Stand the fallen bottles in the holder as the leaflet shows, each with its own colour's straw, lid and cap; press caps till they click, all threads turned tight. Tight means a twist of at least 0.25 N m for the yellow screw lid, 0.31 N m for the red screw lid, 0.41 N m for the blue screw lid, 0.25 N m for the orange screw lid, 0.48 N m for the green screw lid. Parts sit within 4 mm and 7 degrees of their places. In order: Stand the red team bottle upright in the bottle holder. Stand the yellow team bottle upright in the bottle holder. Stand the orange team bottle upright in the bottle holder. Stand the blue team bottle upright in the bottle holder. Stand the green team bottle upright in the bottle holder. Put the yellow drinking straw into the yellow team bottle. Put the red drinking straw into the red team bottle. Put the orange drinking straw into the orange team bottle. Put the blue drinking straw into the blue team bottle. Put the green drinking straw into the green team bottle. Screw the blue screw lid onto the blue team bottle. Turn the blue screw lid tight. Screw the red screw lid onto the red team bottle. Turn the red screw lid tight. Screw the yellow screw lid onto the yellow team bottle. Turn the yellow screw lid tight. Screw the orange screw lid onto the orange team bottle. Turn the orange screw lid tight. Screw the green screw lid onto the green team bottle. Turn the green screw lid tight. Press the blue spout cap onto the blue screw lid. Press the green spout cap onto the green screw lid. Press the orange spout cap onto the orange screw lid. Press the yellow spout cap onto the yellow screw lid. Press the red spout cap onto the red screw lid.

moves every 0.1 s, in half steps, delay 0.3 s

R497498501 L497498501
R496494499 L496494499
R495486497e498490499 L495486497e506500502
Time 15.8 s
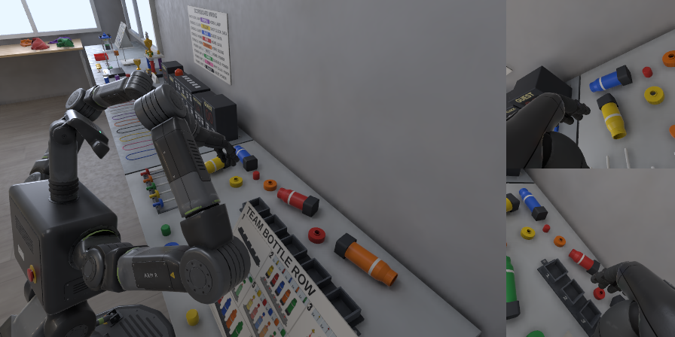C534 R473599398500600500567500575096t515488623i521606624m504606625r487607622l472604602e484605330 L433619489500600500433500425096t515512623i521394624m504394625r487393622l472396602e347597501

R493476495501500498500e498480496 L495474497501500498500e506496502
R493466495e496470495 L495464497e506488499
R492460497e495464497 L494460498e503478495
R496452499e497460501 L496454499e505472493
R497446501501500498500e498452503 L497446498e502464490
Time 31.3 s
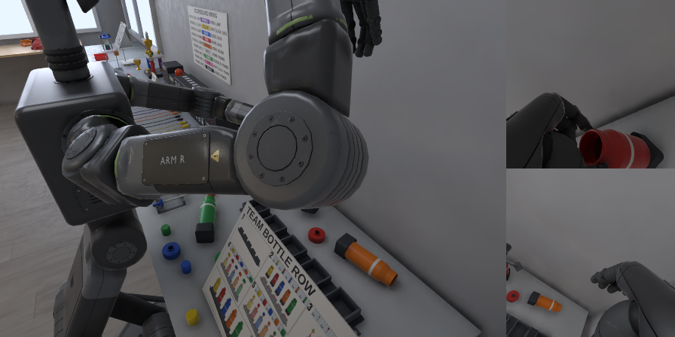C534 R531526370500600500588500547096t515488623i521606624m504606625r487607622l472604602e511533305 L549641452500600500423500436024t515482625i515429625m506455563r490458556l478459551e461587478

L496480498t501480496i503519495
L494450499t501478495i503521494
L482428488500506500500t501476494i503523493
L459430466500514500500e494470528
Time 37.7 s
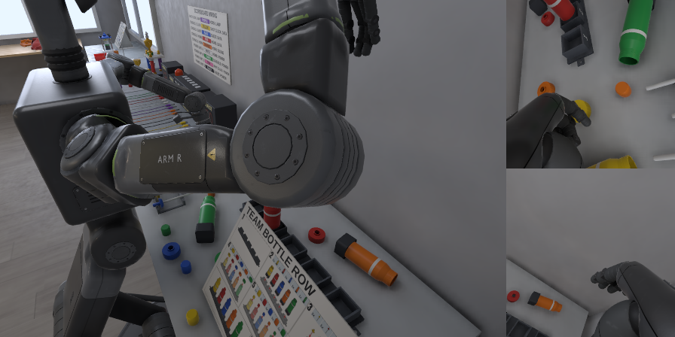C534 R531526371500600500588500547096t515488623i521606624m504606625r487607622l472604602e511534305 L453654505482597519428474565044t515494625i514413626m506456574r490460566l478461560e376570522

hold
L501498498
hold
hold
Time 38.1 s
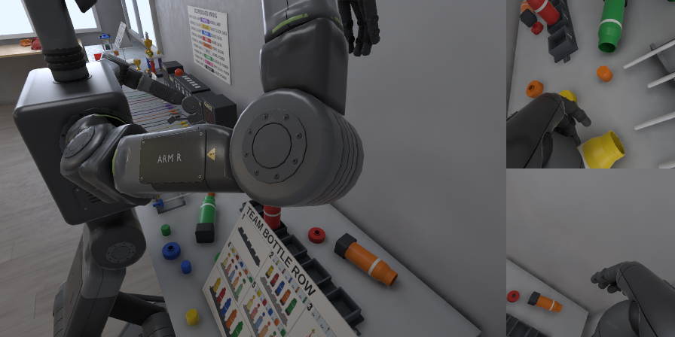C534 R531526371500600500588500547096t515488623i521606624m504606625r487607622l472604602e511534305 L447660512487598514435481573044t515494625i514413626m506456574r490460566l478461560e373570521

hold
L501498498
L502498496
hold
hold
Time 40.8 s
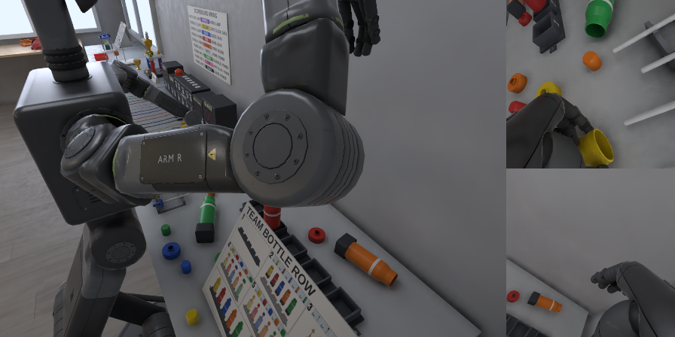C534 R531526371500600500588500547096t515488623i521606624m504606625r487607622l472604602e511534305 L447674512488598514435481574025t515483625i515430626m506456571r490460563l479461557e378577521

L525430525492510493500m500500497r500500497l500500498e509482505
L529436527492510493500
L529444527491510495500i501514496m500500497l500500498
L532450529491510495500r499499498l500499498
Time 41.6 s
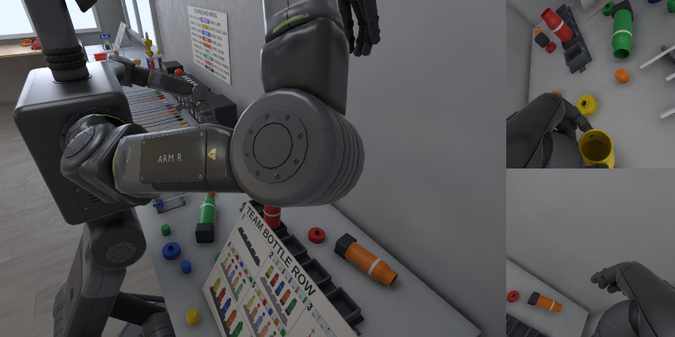C534 R531526371500600500588500547096t515488623i521606624m504606625r487607622l472604602e511534305 L457651520496600506444493582023t515482625i515431625m506456564r490460557l479460552e380571522

L514484512495506497500
hold
L502494501
hold
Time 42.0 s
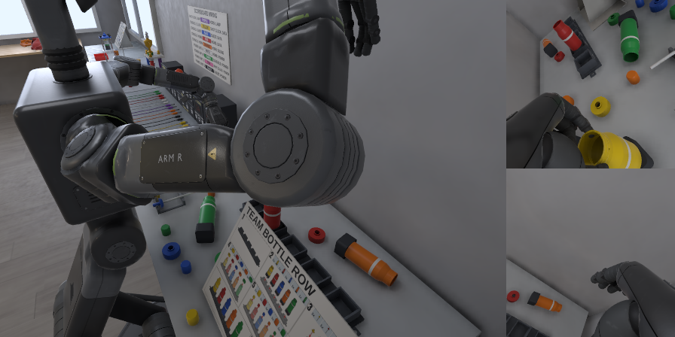C534 R531526371500600500588500547096t515488623i521606624m504606625r487607622l472604602e511534305 L462645525499600501449499586022t515481625i515432625m506455563r490458556l478459551e385572523

hold
hold
L502462492t502483497i503518495
L509428480500502500500t502481496i503520494
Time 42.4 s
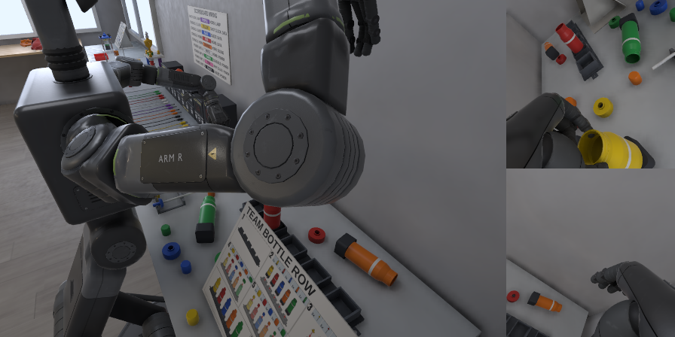C534 R531526371500600500588500547096t515488623i521606624m504606625r487607622l472604602e511534305 L463644526500600500450500586021t515480624i515432625m506455563r490457556l478458551e386572523

L526422448501504498500t501478495i503521493
L540444417500506500500e514484503
L552466396500508500500e532490504
L557478390498510499500t502478495e544496503
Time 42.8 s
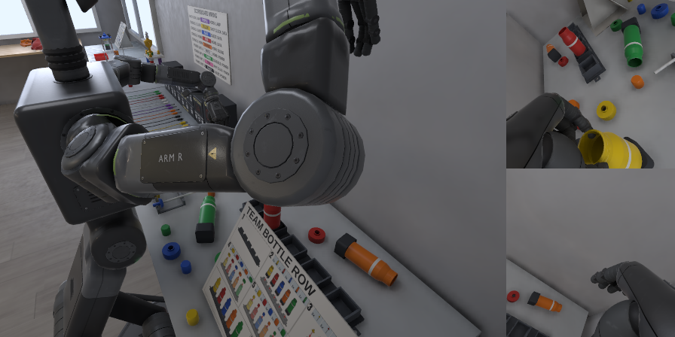C534 R531526371500600500588500547096t515488623i521606624m504606625r487607622l472604602e511534305 L464638525500600500450500587020t516479624i516434625m506455563r490457556l478458551e385570523

L557492387498510499500
L557494387498510499500
L556498389498510499500
L557498387498512499500e577508492
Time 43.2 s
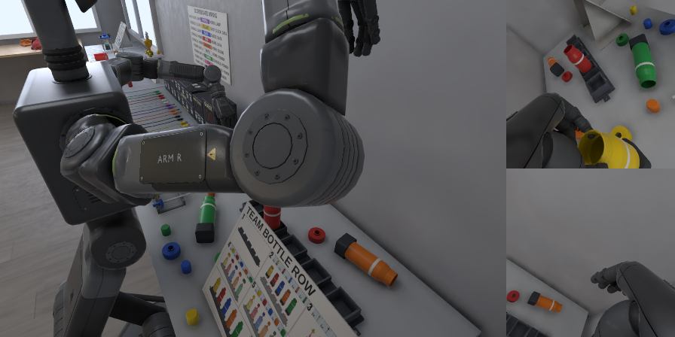C534 R531526371500600500588500547096t515488623i521606624m504606625r487607622l472604602e511534305 L473630507500600500455500589021t515480624i515433625m506455563r490457556l478458551e390568524

L557500387498512499500e585508487
L556498389500510500500e585508482
L556500389498510499500e590508476
L555502391498510499500
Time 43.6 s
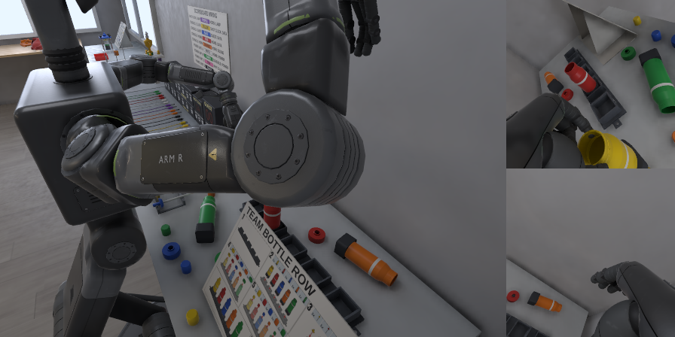C534 R531526371500600500588500547096t515488623i521606624m504606625r487607622l472604602e511534305 L484630485500600499461501592022t515481625i515432625m506455563r490457556l478458551e403571523

L555506395499510497500
L548510403501508498500
L537522424
L523532449498504499500e545516472
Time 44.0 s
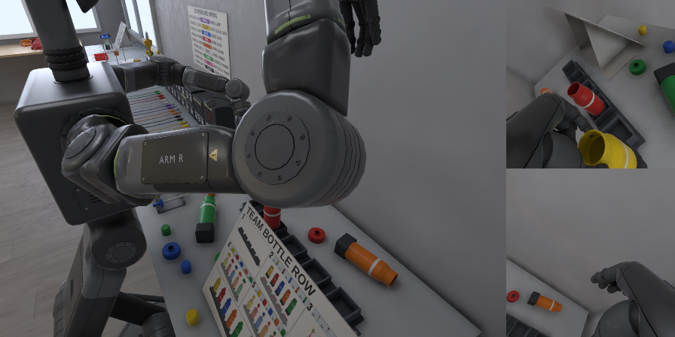C534 R531526370500600500588500547096t515488623i521606624m504606625r487607622l472604602e511534305 L495630463500600498468502595024t515482625i515431625m506455563r490457556l478458551e421572518

L511526476
hold
L497500501
hold
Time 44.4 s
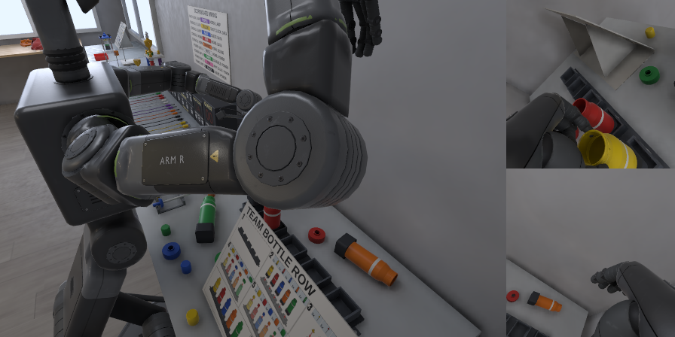C534 R531526370500600500588500547096t515488623i521606624m504606625r487607622l472604602e511534305 L503635447500600499472501596024t515482625i515431625m506455563r490457556l478458551e434575511

hold
L497498501
hold
L495498504
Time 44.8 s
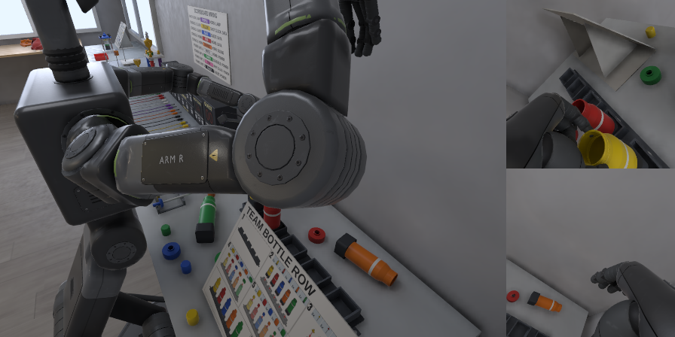C534 R531526370500600500588500547096t515488623i521606624m504606625r487607622l472604602e511534305 L504636446500600498473502596024t515482625i515431625m506455563r490457556l478458551e435576510

hold
hold
hold
L500500500501498507500
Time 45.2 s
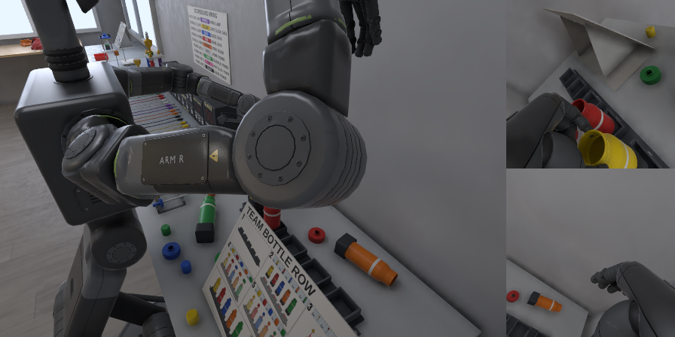C534 R531526370500600500588500547096t515488623i521606624m504606625r487607622l472604602e511534305 L504637446500600498473502596024t515482625i515431625m506455563r490457556l478458551e435576510

L501504498501496512500
L501516498501498512500
L498528499
L497534501
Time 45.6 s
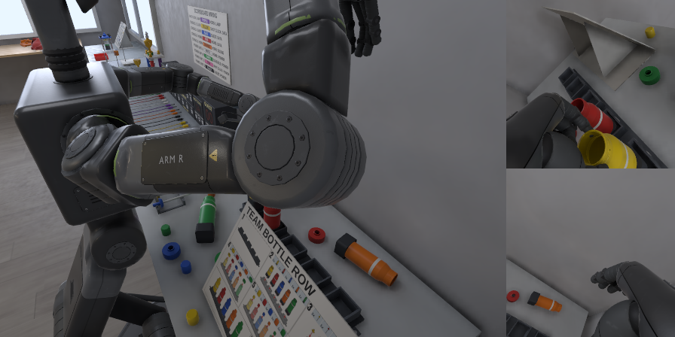C534 R531526370500600500588500547096t515488623i521606624m504606625r487607622l472604602e511534305 L504637446497600498472501596024t515482625i515431625m506455563r490457556l478458551e435576510

L497530501
L497526501
L497522501
L497518501
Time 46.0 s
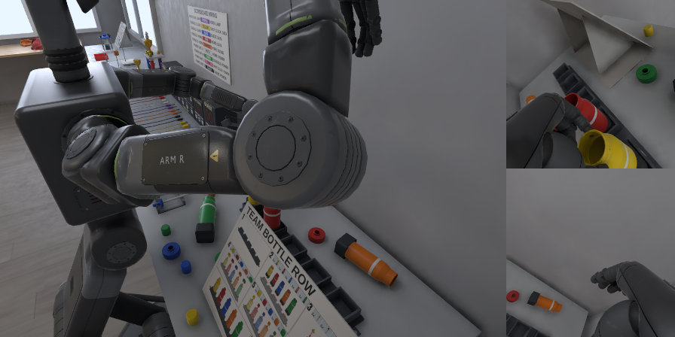C534 R531526370500600500588500547096t515488623i521606624m504606625r487607622l472604602e511534305 L504642446493600498471500596024t515482625i515431625m506455563r490457556l478458551e437578508

L497516501
hold
hold
L497500501
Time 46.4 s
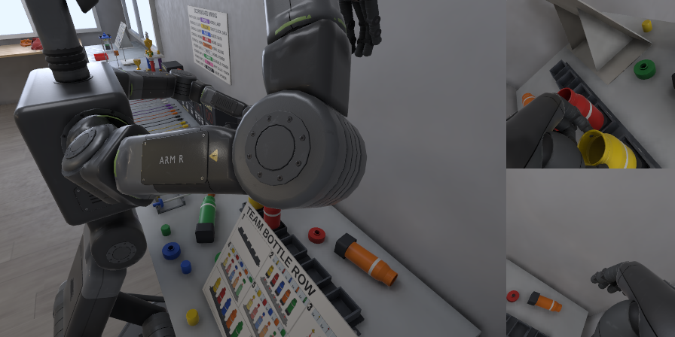C534 R531526370500600500588500547096t515488623i521606624m504606625r487607622l472604602e511534305 L504647446494600498471500596024t515482625i515431625m506455563r490457556l478458551e437581507

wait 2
L497500501500498500500t501487498i502512497
Lt500499500i500501500
Lt500501500i500499500
Lt500501500i500498500
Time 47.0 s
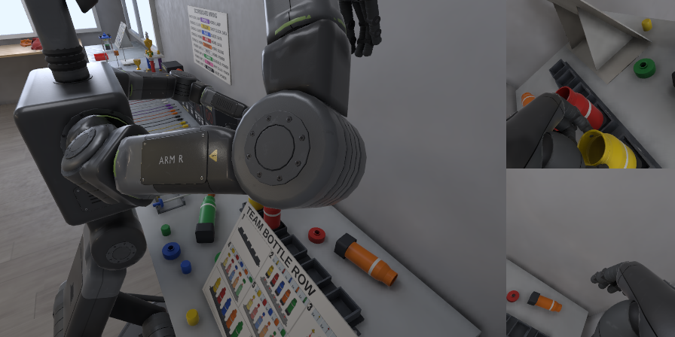C534 R531526370500600500588500547096t515488623i521606624m504606625r487607622l472604602e511534305 L504648446494600498471500596024t515482625i515431625m506455563r490457556l478458551e437582507

Lt500501500i500498500
Lt500502500i500498500
Lt500503500i500494500m500501504r500500503l500501503
Lt500501500i500495500m500501506r500501504
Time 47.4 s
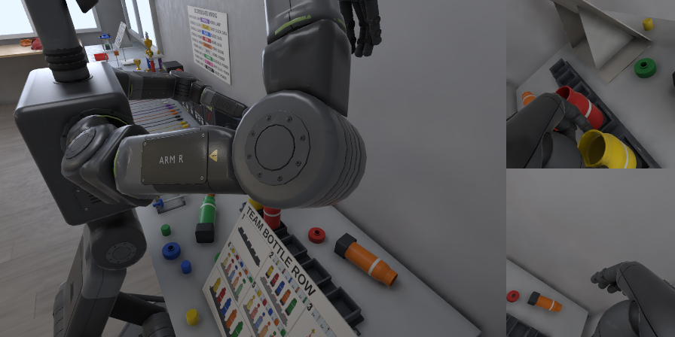C534 R531526370500600500588500547096t515488623i521606624m504606625r487607622l472604602e511534305 L504648446494600498471500596028t515485625i515428626m506455563r490457556l478458551e437582507

Lt500499500m500500506r500502507l501502506
Ri499500500m500491500r500498500 Lt500497500m500500506l500501504
Ri497500500m500470494r500475500l501490505 Lm500500505r500500503l500500503
Ri495500500m501448474r501445484l504460505 Lm500501504r500500502l500500502
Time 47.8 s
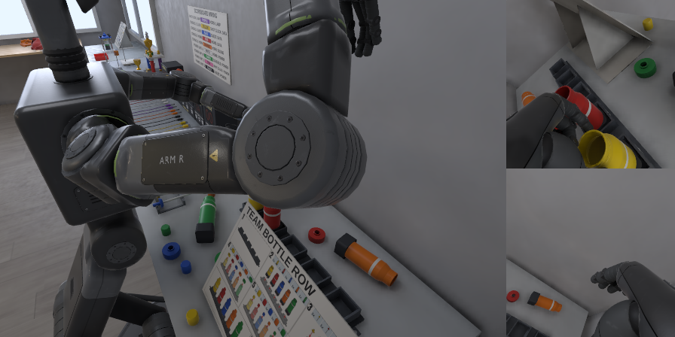C534 R531526370500600500588500547096t515488623i521606624m504606625r487607622l472604602e511534305 L504648446494600498471500596032t515487625i515423626m506456567r490458559l478460554e437582507

Ri495500500m502451454r502442458l507438483 Lr500500502l501501502
Rm502472458r502464448l506450456 Lt500498500l501500501
Rr501489463l503478457 Lr500500502l501500501
Rr501499485l500499478 Lt500499499l500500501
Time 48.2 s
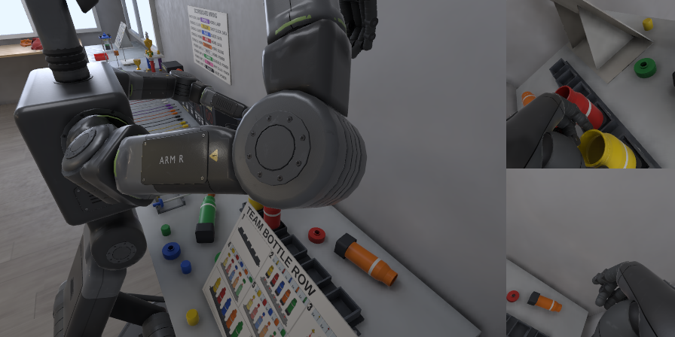C534 R531526370500600500588500547080t515488623i517605624m505561608r488562613l475575609e511534305 L504648446494600498471500596030t515485625i515423626m506457574r490459564l478461558e437582507

Rl500500494 Lt500499499
Rr500500499l501500498
Rl501500498
hold
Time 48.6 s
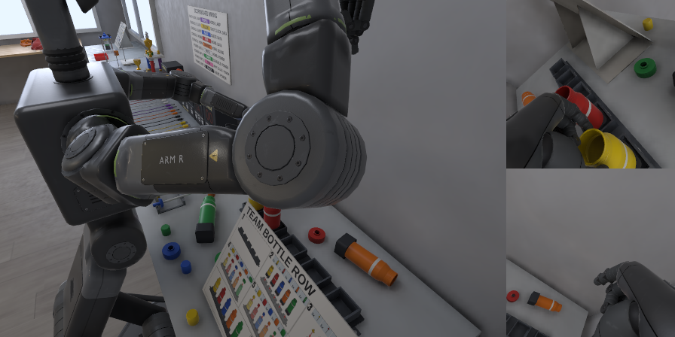C534 R531526370500600500588500547072t515488623i515605624m506544575r490540567l478539564e511534305 L504648446494600498471500596029t515484624i515423626m506457574r490459566l479461559e437582507

Rl500500498
hold
R501512503496500500500t500504501i500490502 L496486503498498499500t500504501i500497500
R511544508484500500500t500510502i500484502e493500487 L495458509501496498500e491472513
R525582513472500501500t500511501i500485501e487494482 L489434528501488498500t500503500e476456528
R532608517463500501500t500513500i500496500e487488486 L477430563501478498500
R535624519457498499500t500509500i500497500e502496508 L465446595500466500500
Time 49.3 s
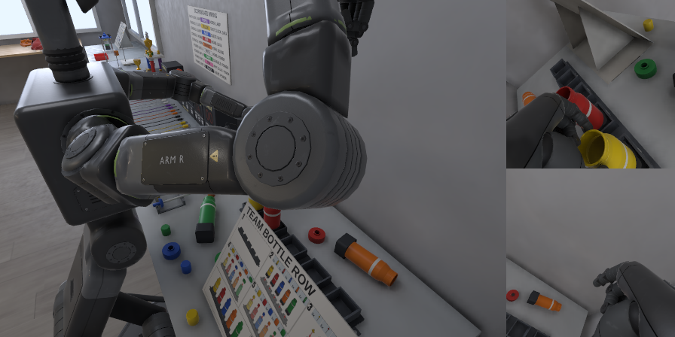C534 R532527370500600498588501547067t515490624i515599625m506544575r490540566l479539560e512534305 L503647446494600498470500595032t515486625i515421626m506457574r490459566l479461560e437582508

R536628522453496499500t500506501i501491500m500500499r500500499l500501499e513496526 L460460612501458498500
R538630523453496499500t500501500i500500499r501500500e522500539 L458470619501452498500
R539632521455496499500t500504500i500497500r501500500e529510548 L458478619503450499500
R539632517460496499500t500501499i500503500r500500501e534522555 L460480615502454501500
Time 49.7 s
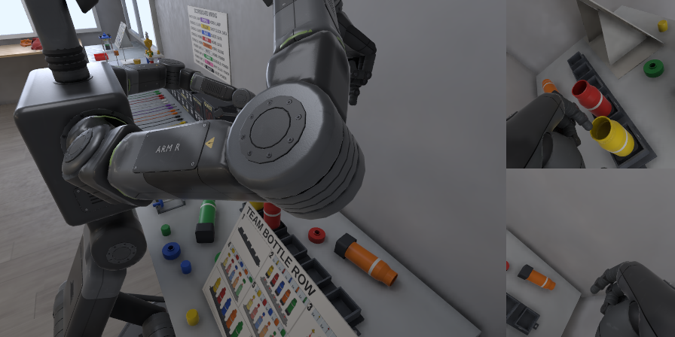C534 R539550372499596472588514546047t515505625i515588626m506544575r490540566l479539560e510532303 L499635460495600498454500589034t515487624i515420626m506457574r490459566l479461560e427574515

R540632515464496499500i500501500r499500500 L464484604502460501500
R541630513470494497500 L467484589503468499500
R546632511474492497500 L472488576503476499500
R550628509480492496500 L478490557501484498500
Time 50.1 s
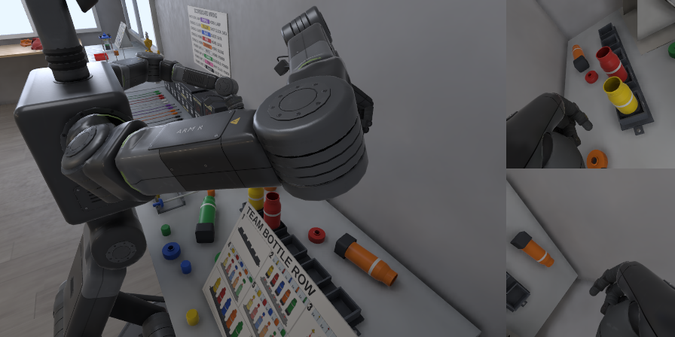C534 R547575375500583445586528542043t515508625i515586625m506544574r490540566l479539559e516534312 L492630483497600497428500569034t515487624i515420626m506457574r490459566l479461560e407568522

R557626504486490497500 L488494530500492500500
R563622502493490496500 L495496509
R569618499502488496500
R574614494506488497500
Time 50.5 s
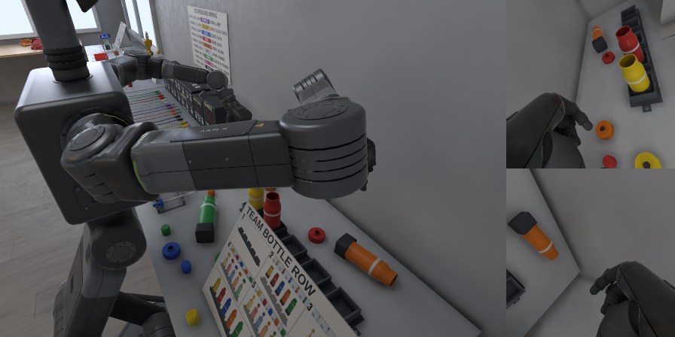C534 R557601377503572431585534540044t515507624i515587625m506544574r490540566l478540559e522543323 L487628497498600497418500557034t515487624i515420626m506457574r490459566l479461560e395567524

R577610492511488497500
R580606491515488497500
R584604491522488498500
R581600489524488497500
